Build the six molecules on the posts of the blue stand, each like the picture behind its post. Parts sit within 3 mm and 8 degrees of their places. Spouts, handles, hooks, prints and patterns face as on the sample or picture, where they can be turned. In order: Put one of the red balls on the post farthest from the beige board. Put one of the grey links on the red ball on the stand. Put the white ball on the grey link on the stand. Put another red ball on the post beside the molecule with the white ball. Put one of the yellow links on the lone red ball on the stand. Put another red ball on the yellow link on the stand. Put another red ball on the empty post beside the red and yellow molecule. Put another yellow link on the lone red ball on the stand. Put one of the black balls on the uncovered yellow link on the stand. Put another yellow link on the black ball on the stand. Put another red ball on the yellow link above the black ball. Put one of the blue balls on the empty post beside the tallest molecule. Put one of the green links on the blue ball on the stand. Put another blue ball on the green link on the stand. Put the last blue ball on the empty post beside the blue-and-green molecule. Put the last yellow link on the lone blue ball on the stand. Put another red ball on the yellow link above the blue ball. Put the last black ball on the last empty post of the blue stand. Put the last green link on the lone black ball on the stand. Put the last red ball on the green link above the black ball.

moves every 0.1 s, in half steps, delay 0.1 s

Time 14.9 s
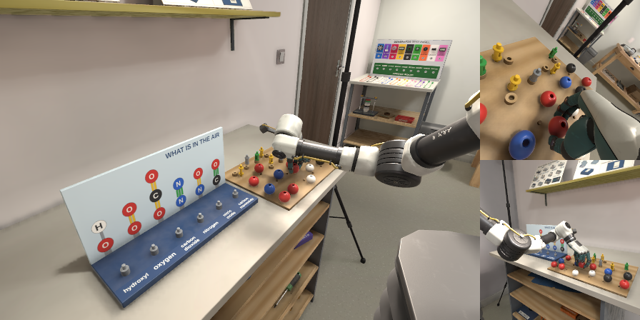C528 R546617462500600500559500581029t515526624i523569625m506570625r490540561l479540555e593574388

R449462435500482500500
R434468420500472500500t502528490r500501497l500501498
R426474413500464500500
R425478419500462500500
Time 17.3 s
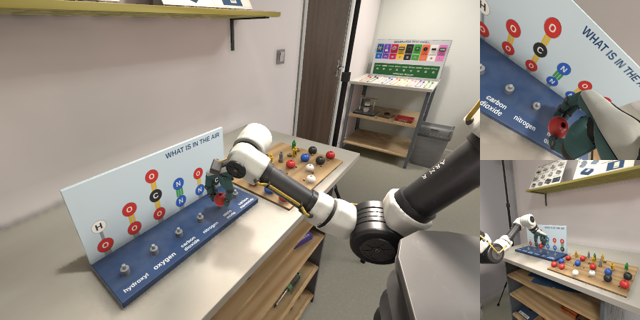C528 R481606397501600500423501563029t515526624i523569625m506570625r490542556l478542551e564591348

R447496451501458502500
R445496449501460502500
R443496446498460501500t501528490r500501499
R441496445500460500500
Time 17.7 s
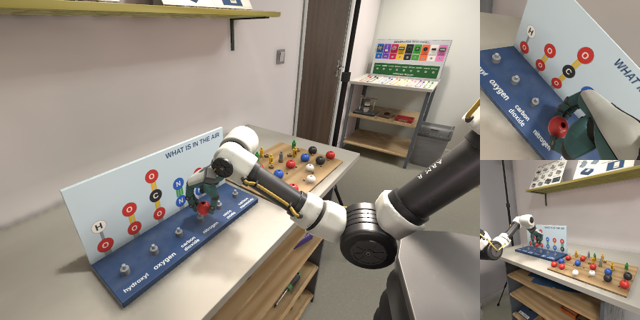C528 R471606389500600500409500543029t515526624i523569625m506570625r490542556l478542551e557588344

R437496443500458500500
R436496441500458500500
R432496437498458501500
R426496432498460501500
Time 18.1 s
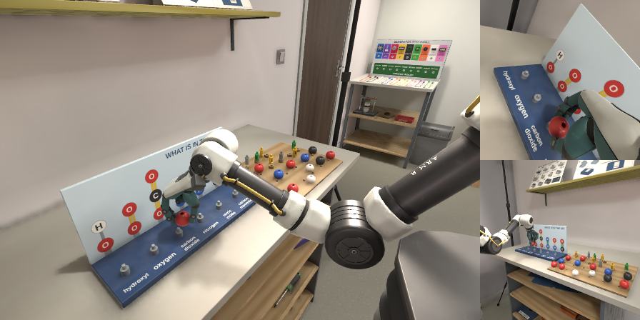C528 R458606378501600500401501512029t514526624i523569625m506570625r490543556l478542551e548584341

R420496428500462503500
R416496424501464502500
R419498424501468502500
R428498432500480500500
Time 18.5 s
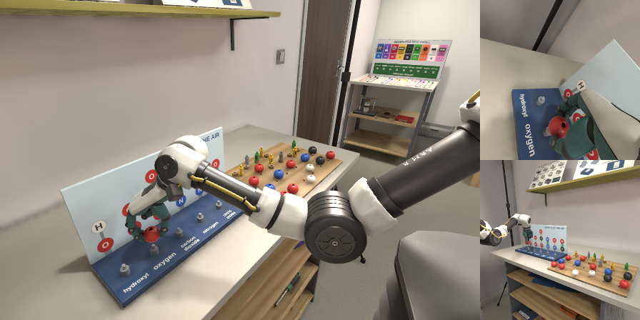C528 R442606364501600500401501487029t514526624i523569625m506570625r490543556l478542551e537575337

R444498445500490500500
R460498461
R473500473
hold
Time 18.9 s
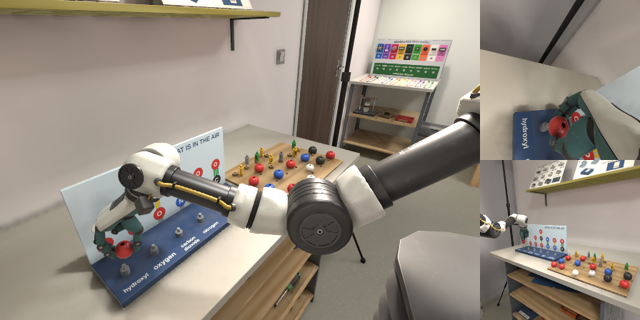C528 R431607354501600500402501480029t514526624i523569625m506570625r490543556l478542551e528566333

hold
R502496499
Rt504528490
hold
R501502494
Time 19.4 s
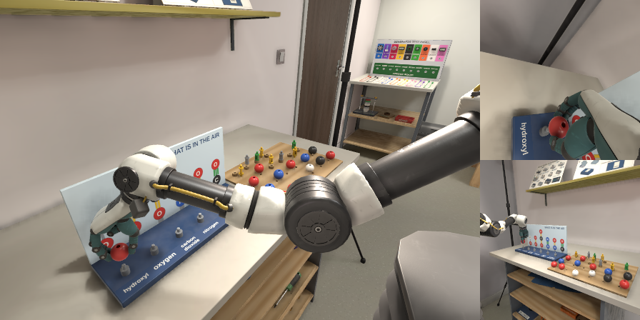C528 R430607353501600500402501480029t514526624i523569625m506570625r490543556l478542551e527564333

R501510492
R502518490498500501500
R503522495
R503520497
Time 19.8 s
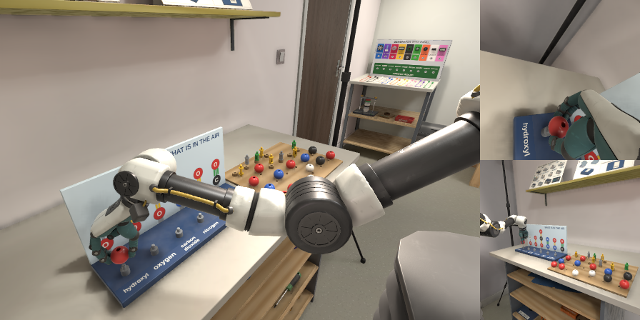C528 R430609352501600500402501480029t514526624i523569625m506570625r490543556l478542551e527565332

R502516499
R500512497
R500510497
R502512496
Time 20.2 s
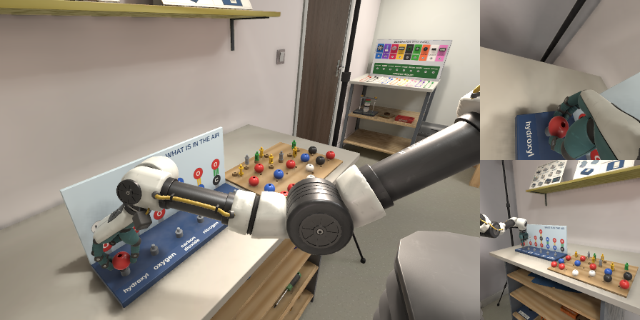C528 R430613352500600499402500480029t514526624i523569625m506570625r490543556l478542551e527565333

R502512496
R502508496
hold
hold
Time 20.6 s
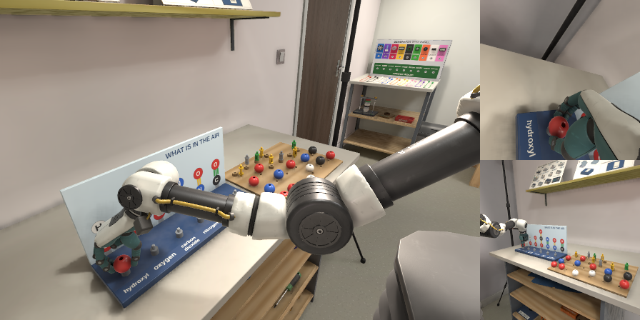C528 R430615352500600500402500480029t514526624i523569625m506570625r490543556l478542551e528566333

R503498497t503521494i499488497m500489496
Rt501507498i500496499m500496499
R503496497t500499500i500501500m500501500
R502494496t500497500i500503500m500503500
R502482496t500496500i500505500m500505500
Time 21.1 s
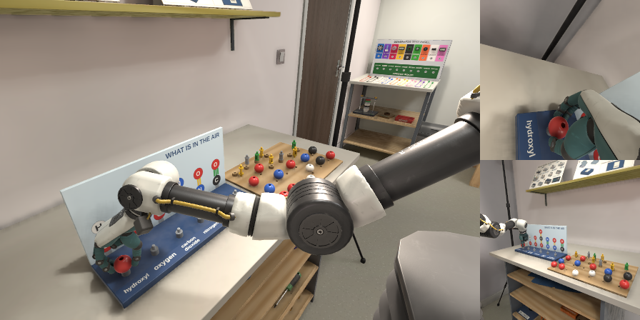C528 R430615352500600499402500480033t514523624i524570625m506571625r490543556l478542551e528566333

R502470499
R505456506i500502500m500502500
R513452515t500498500m500499500r500500503l500498504
R529456536500504500500t501498500m500499500r500499503l500499503
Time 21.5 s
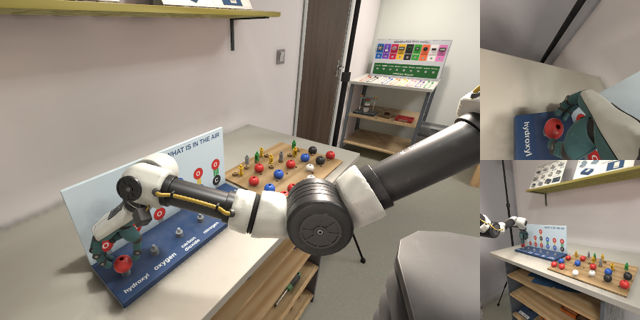C528 R430610353500600499402500480040t514520624i524574625m506575625r490543556l478542551e528566333

R547464557500508500500m501500500r500498507l501498506
R564474577502514499500r500499503l501499504
R574478590502518499500l500500503
R578486594500522500500r500500502l500500502
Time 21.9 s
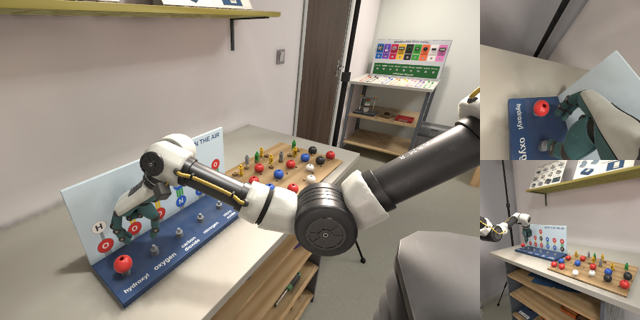C528 R438604363500600500401500485041t515519624i524574625m506575625r490541562l479539557e532571337

R578488594500524500500
R578492594500528500500
R578492594500530500500r500500502l501500501
R580496594500534500500r500500502
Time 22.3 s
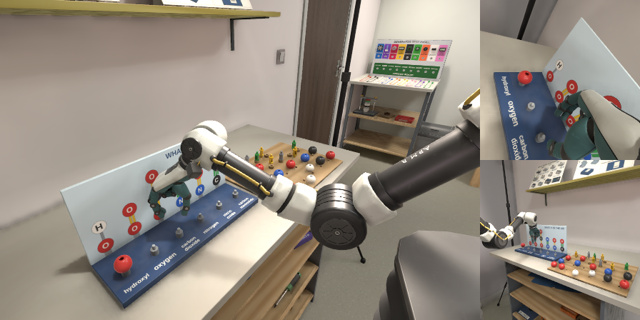C528 R455602384500600500400500504041t515519624i524574625m507575625r490541563l478539559e543579347

R579496593502534499500
R580498594500536497500
R579498596500538500500r500499501
R579500593500538500500
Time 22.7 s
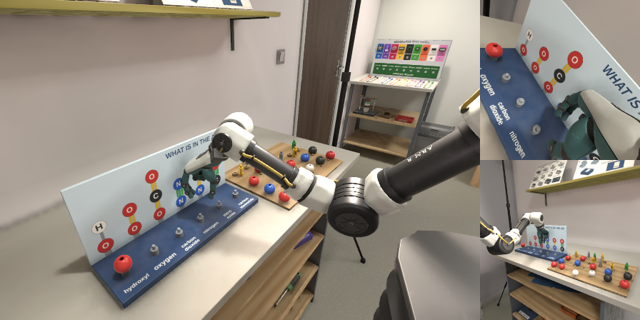C528 R470602403500600500404500527041t515519624i524574625m507575625r490541565l479539559e556583359

R579500593500538500500
R580500594502538499500
R579502596502540499500
R578500594500540500500
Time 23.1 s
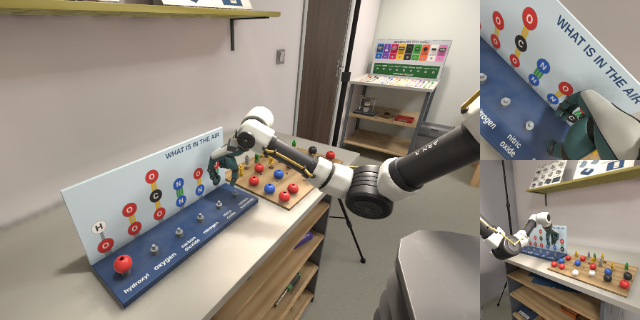C528 R485603422500600500414500551041t515519624i524574625m507575625r490540566l479539559e570583372

R578500594500538500500
R579502596500538500500
R579502596502536499500
R578502594502536499500
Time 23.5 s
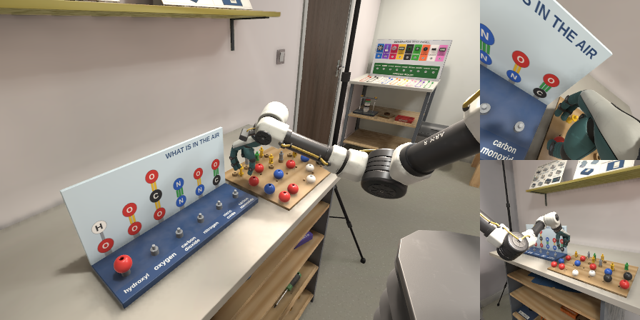C528 R500604441500600499430500571041t515519624i524574625m507575625r490540566l479539559e583578383

R578502594502534499500
R577504597500532500500
R577502597500528500500
R576502595500526500500
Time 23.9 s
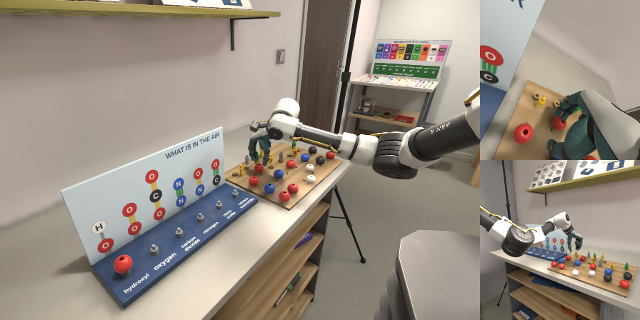C528 R515605460500600499447501585041t515519624i524574625m507575625r490540566l479539559e593570391

R574502597503524500500
R570502595503520500500
R568502589502516499500
R557502575502510499500
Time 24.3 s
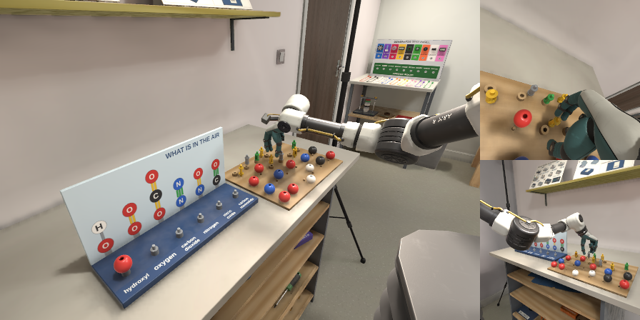C528 R529606479500600500460500592041t515519624i524574625m507575625r490540566l479539559e596563397

R547502560
R533502543
R523500528
R512500511
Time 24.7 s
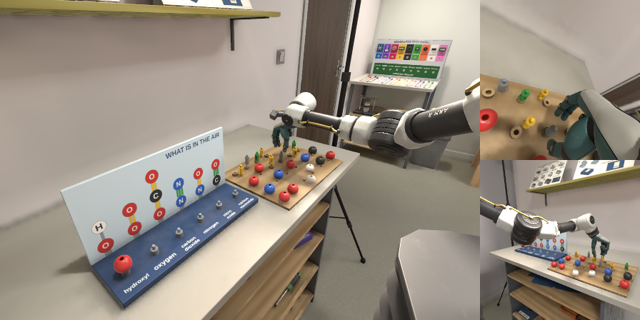C528 R538608491500600500463500593041t515519624i524574625m507575625r490540566l479539559e592559399

hold
hold
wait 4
R501494494
hold
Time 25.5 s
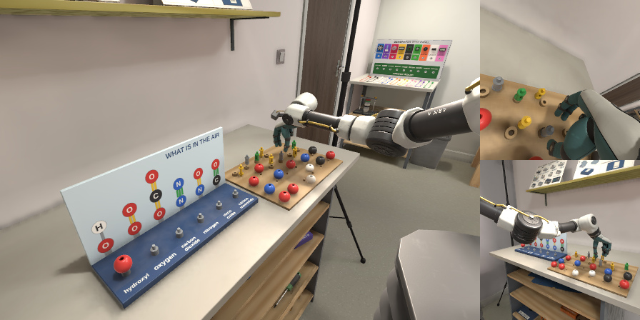C528 R539608492500600500463500593041t515519624i524574625m507575625r490540566l479539559e591558400

hold
hold
R504508499
R506520501
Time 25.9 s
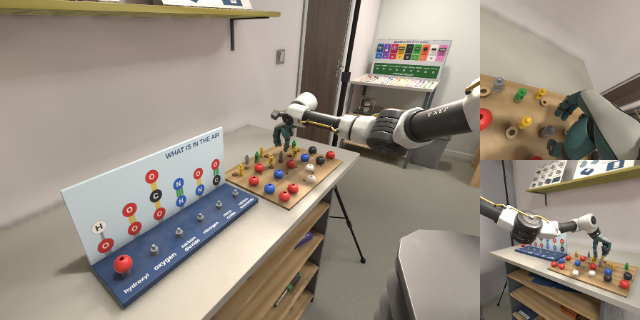C528 R539608492500600500463500593041t515519624i524574625m507575625r490540566l479539559e591558400

R502532499
R500534497
R501532494
R502526496
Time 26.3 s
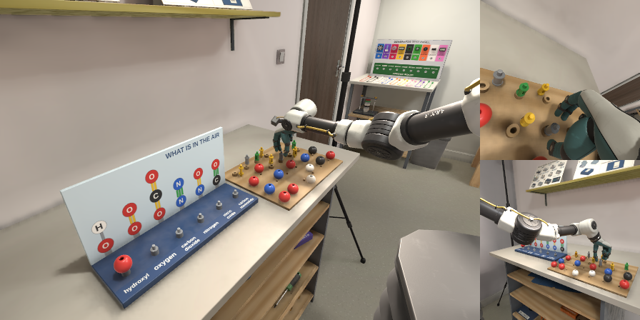C528 R539615492500600500463500593041t515519624i524574625m507575625r490540566l479539559e588560399

R500516497
R502510496
R502502496
hold
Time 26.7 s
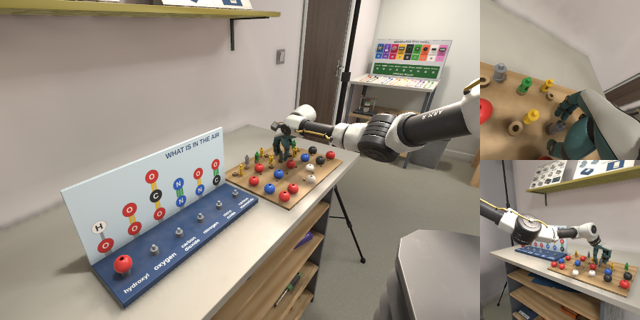C528 R539619492500600500463500593041t515519624i524574625m507575625r490540566l479539559e585561398

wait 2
Rt500511500i500489500m500489500
hold
Rt500511500i500488500m500488500
Rt500509500i500495500m500495500
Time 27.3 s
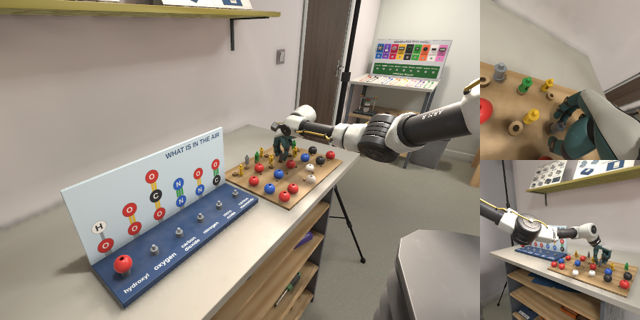C528 R539619492500600500463500593031t515523624i524569626m507570625r490540566l479539559e585561398

Rt500507500i500495500m500495500
Rt500502500i500496500m500496500
Rt501501499i499496499m500498499
Rt501510496i499494497m499495497r500501498l500500498
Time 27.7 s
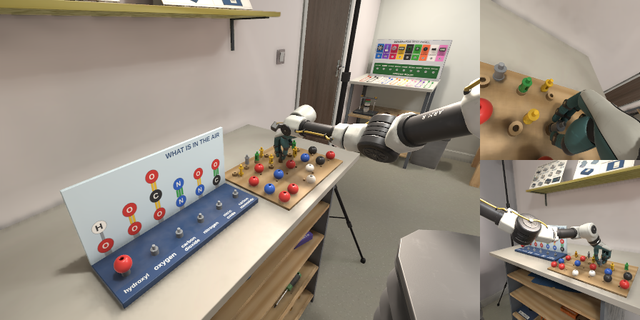C528 R539619492500600500463500593014t515532625i524561626m507561626r490540566l479539559e585561398

Rt502519493i498491496m499493496r500500497
Rt502519493m499493497l501500497
R502488496t502518494i498490497m500492497r500500497
R502476496r500500497l501501498
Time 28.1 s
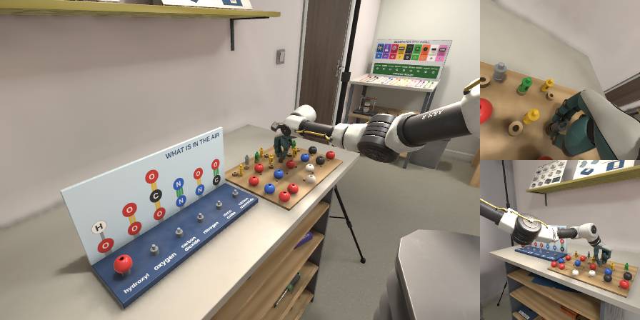C528 R539619492500600500463500593011t515534623i523560625m506560624r490540563l479539557e585561398

R501462492l500500498
R496452483r500500497l500500498
R485450463498498501500
R472452438498494501500r500501497l500501498
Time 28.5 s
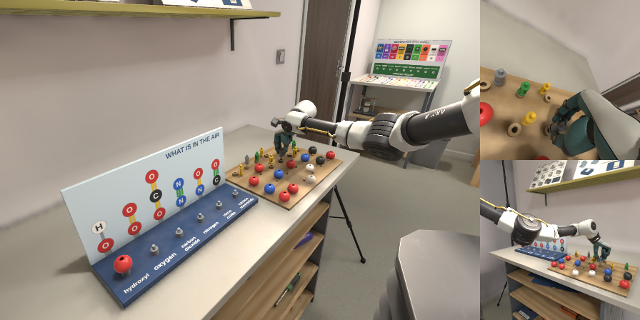C528 R538613491500600500463500593011t515534623i523560625m506560625r490540560l479540555e589560398

R457460413498488501500
R446464400500482500500
R438470393500478500500r500501498l500501498
R432476393500474500500
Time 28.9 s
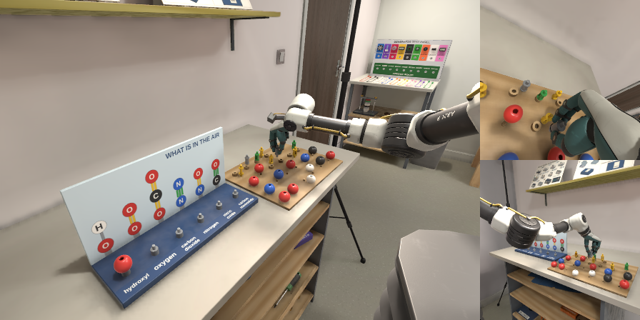C528 R531606477500600500457500590011t515534623i523560625m506560625r490541558l479541553e601560398

R429482395497472500500
R429486398497470500500r499502499
R425486399498466501500
R425488399500464500500
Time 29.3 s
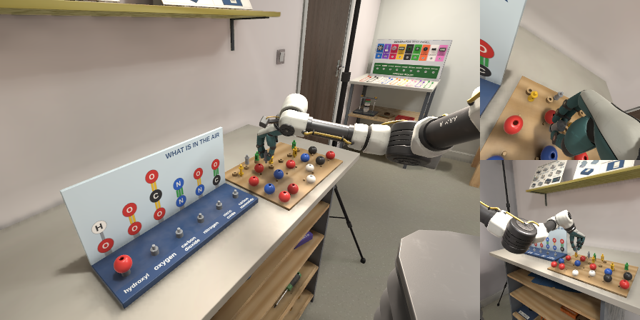C528 R518602457500600500442500581011t515534623i523560625m506560625r490542556l478541551e601565395

R422490399500464500500
R421492401500462500500
R420492403500462500500
R420494403500460500500
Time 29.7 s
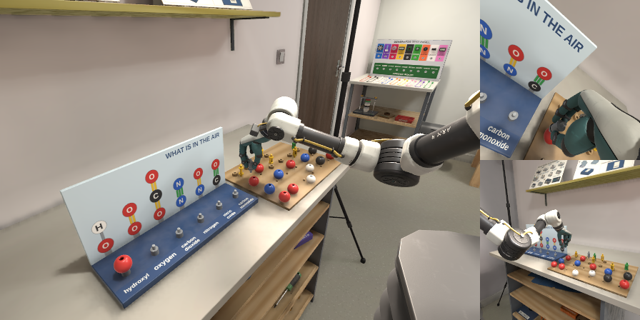C528 R503601438500600500424500565011t515534623i523560625m506560625r490543556l478541551e591575387

R419496401498460501500
R420496403498460501500
R418496404498460501500
R420496406500460500500
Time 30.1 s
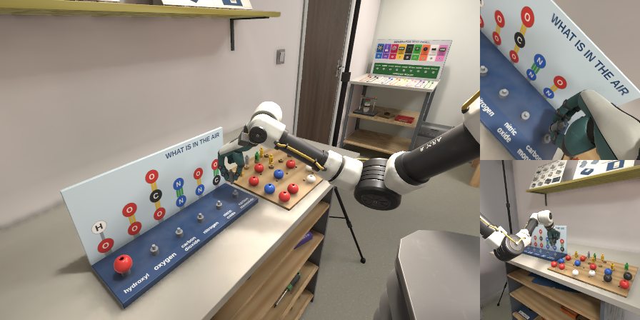C528 R487600419500600500409500542011t515534623i523560625m506560625r490543556l478541551e575582375

R420496406500460500500
R418496404500462500500
R418496404500464500500
R418496404500466500500
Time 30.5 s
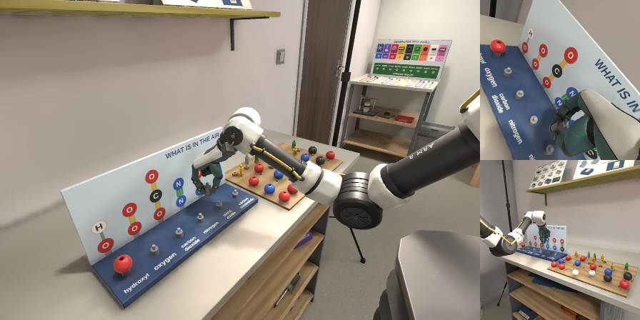C528 R471600401500600500401500517011t515534623i523560625m506560625r490543556l478541551e558583362

R418496404501466502500
R418496404500470503500
R420496406500472503500
R418496404500474500500
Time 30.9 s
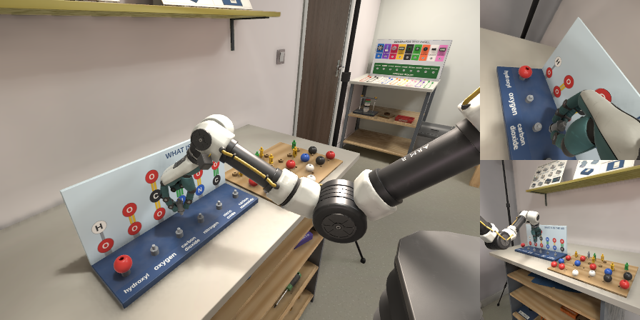C528 R457600386500600500400500497011t515534623i523560625m506560625r490543556l478541551e544578350

R422496406500478500500
R425496409500482500500
R434496417501488502500
R446496428
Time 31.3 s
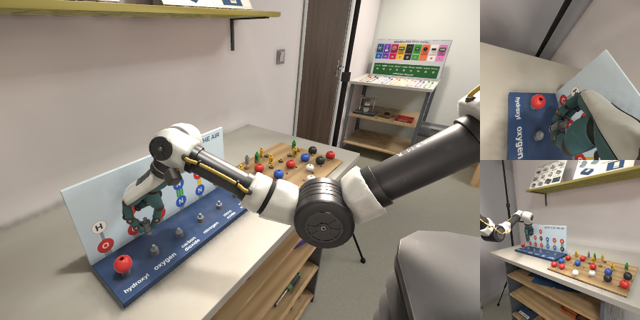C528 R439601365500600499402500479011t515534623i523559625m506560625r490543556l478541551e532570340

R459498443501498502500
R473500460t500511496i499495498m500493497
R484500477
hold
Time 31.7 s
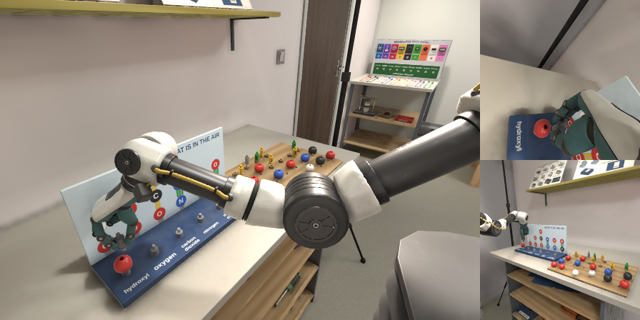C528 R430601354500600500403500476011t515534623i523558625m506560625r490543556l478541551e526563334

hold
hold
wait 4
R503498500
hold
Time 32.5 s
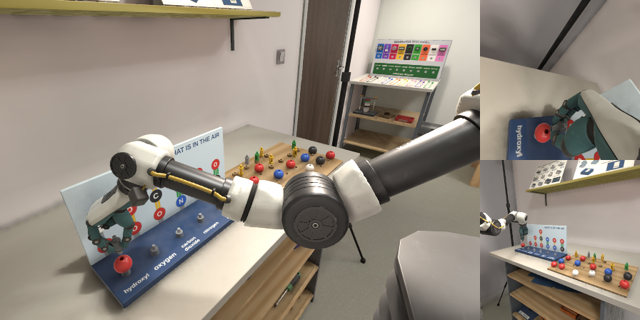C528 R429601353500600500403500476011t515533623i523558625m507560625r490543556l478541551e526563333

R502496499
Rt500512497i500496499
hold
R502498496
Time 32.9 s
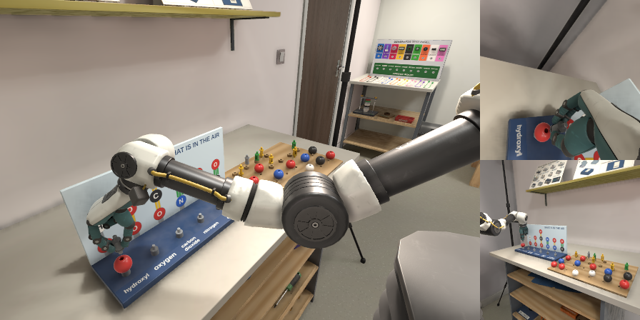C528 R429601353500600500403500476011t515533623i524558625m507560625r490543556l478541551e526563333

R502506493
R502514490
R501516492
R501512494
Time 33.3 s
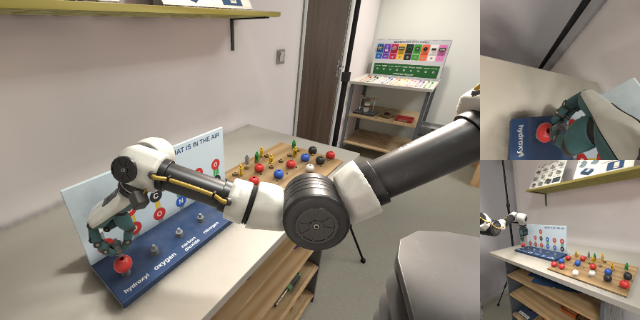C528 R429603353500600500403500476011t515533624i524558625m507561625r490543556l478541551e526563333

R500510497
R502508496
R503508497t500514495i499495498m499492496
Rt500516494m499491496
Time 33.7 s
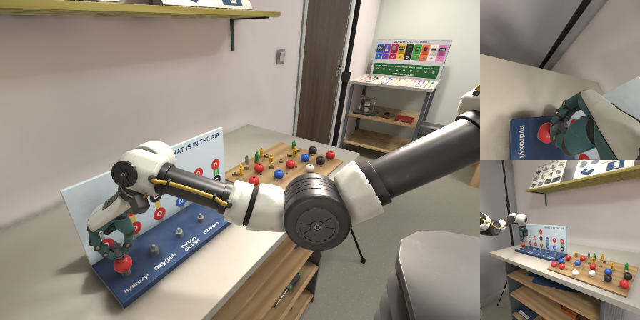C528 R429604352499600500403499476011t515533624i524558625m507560625r490543556l478541551e526564333

Rt500518493i498494497m499490495
Ri498494498
hold
R502506499t501517494m500490496
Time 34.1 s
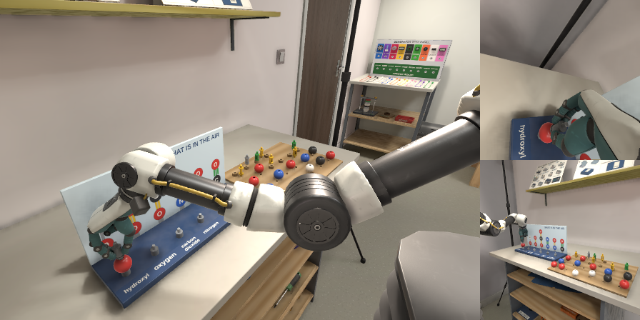C528 R429605352500600500403500476010t515534623i523558624m506560625r490543556l478541551e526564333

R502510499
R503516497
R504518499
R504520499
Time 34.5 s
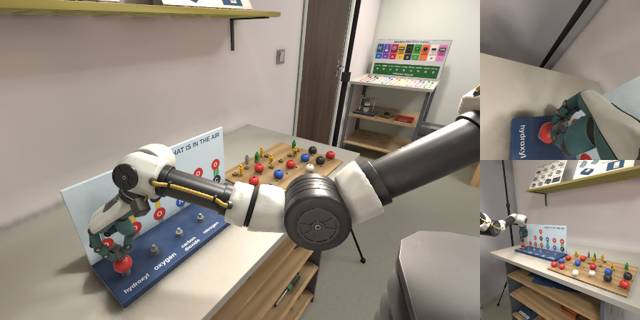C528 R429606352499600500403499476010t515534623i523558625m506561625r490543556l478541551e526564333

R503516500
R502510499
R502502499
R502500499
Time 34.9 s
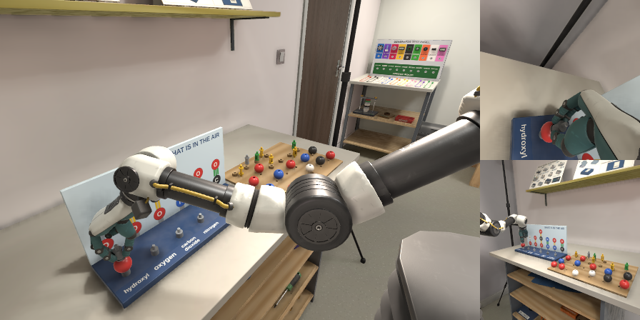C528 R429607352499600500403499476010t515534623i523558625m506560625r490543556l478541551e526564333

R502500499
hold
R503500497
hold
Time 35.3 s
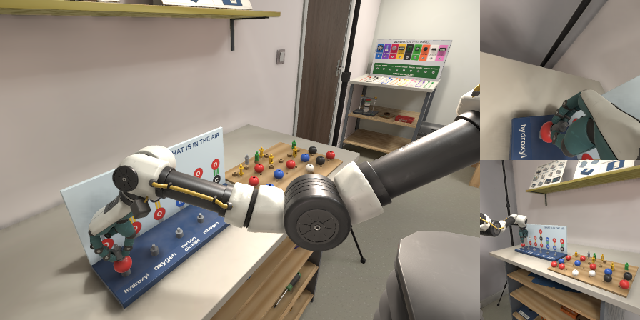C528 R429607352500600500403500476010t515534623i523558625m506561625r490543556l478541551e526564333

Rt500513496i499495498m499492496
Rt500504499i500498500m500497499
R503498497t500499500i500501500m500501500
R503496497t500497500i500503500m501503500
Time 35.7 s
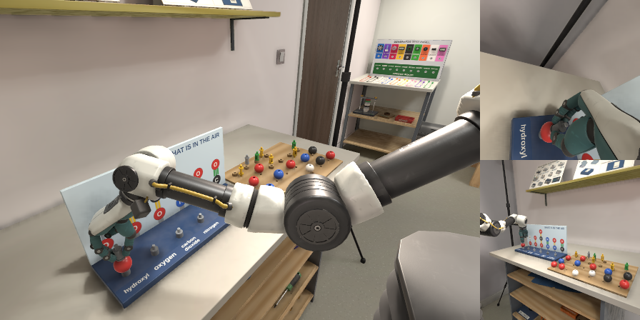C528 R429607352500600500403500476012t515533624i524558625m506561625r490543556l478541551e526564333

R503494497t500496500i500505500m500505500
R502482499t500485500i501515500m500515500r500498504l500500503
R502470499i500515500m500513500r500499504l500499503
R503452500500500500500t500491500i500511500m500509500r500498507l501498506
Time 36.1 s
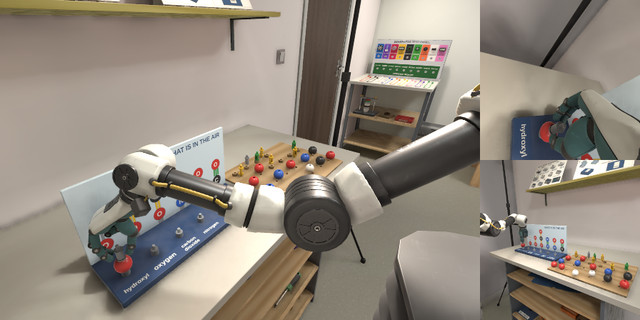C528 R430605352500600500403500476031t515524624i524568625m506571625r490542558l478541552e526564333

R508444504m500502500r500500504l500499504
R524444519500504500500r500500504l500500503
R545454538500508500500r500500502l500500502
R567466559500518500500t500500501r500500502
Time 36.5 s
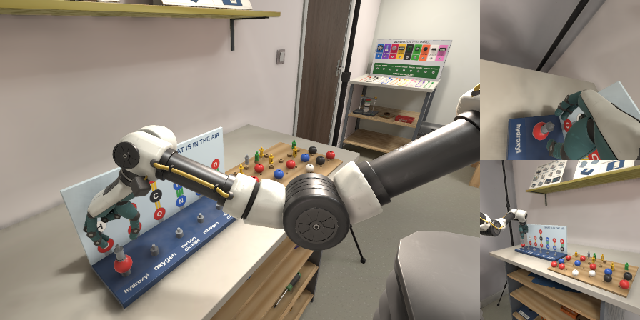C528 R431597354500600500403500477042t515518624i524575625m506576625r490541563l478540557e526564333

R580476572500526500500
R588486578499534498500r500499501l501500501
R585492575499538498500r500499501
R581496570500540497500
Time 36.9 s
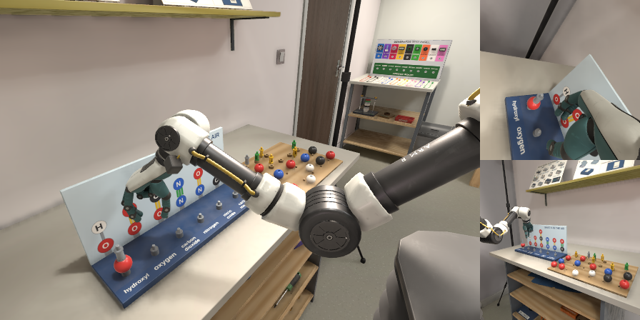C528 R447592369499600499400499496043t515518625i524575625m506576625r490541565l478540559e535573338

R575500566502540499500r500500501l500499501
R571502561502540499500
R568502558500540500500
R564502553500540500500
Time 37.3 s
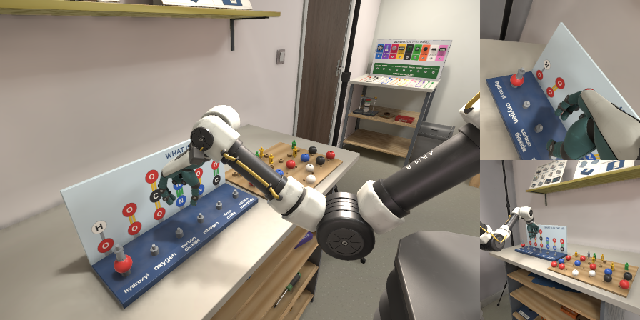C528 R462593382500600500403500523042t515518625i524575625m506576625r490540566l478539560e545581343

R562502553502540499500
R559504550500540497500
R558504548499540498500
R558504548500540500500
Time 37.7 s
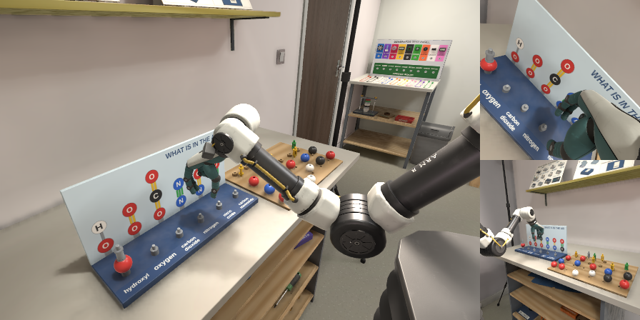C528 R472594391500600500411500545042t515518625i524575625m506576625r490540566l478539560e553585348

R557504547502540499500
R557504547502540499500
R555504545500540500500
R555504545500540500500
